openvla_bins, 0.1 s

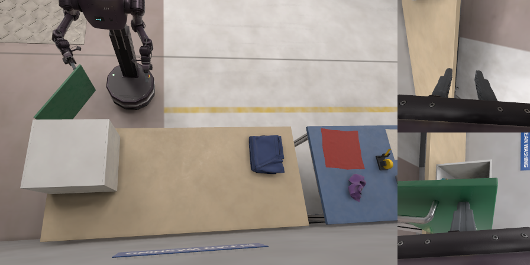R -861 -429 1712, 44 90 1, 23 -10 -97, 0. L -389 -395 1834, -3 89 45, -12 -45 88, 40. Base. Camera 2686, 10 -33 -94

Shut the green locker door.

140 135 127 128 129 130 0 128 128 128 128 128 128 92 128 128 128
